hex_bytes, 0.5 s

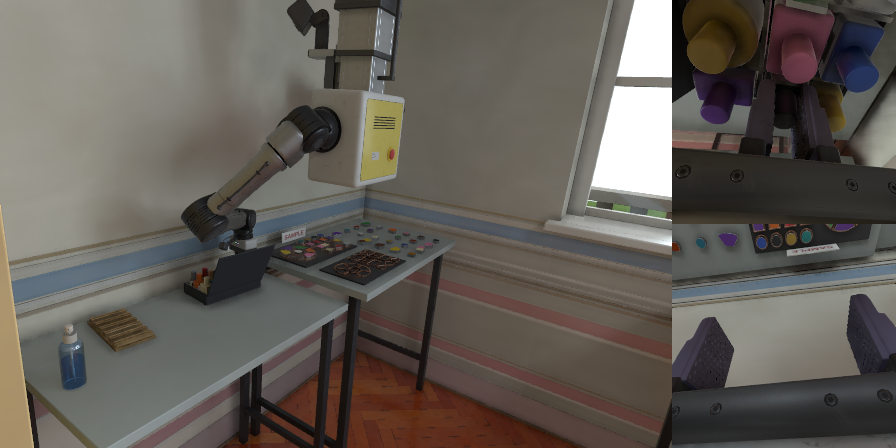R -9 57 1770, 0 100 0, -52 0 -86, 94. L -302 568 1451, 0 100 0, -77 0 64, 17. Base. Camera 1476, 2 26 97, 100 -7 0

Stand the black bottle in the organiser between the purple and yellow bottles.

8008008008008008000007FF80080B800800800B62800800800
